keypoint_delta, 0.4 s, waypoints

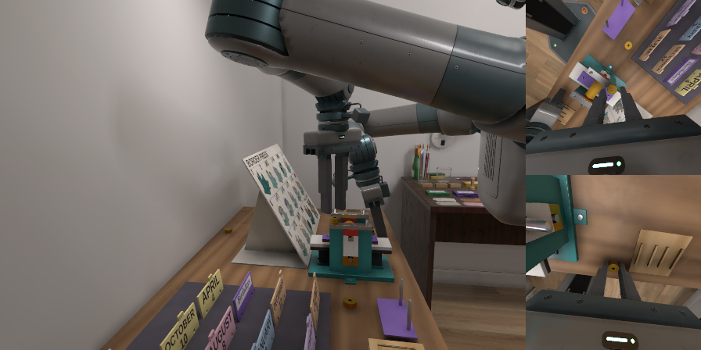R 316 347 862, 25 97 -6, 23 0 97, 25. L 148 200 710, 0 100 0, -83 0 -56, 32. Camera 363, -1 17 98, 100 3 0

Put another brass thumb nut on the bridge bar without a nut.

R500500500505500524494500476 L435498494546498471501498508
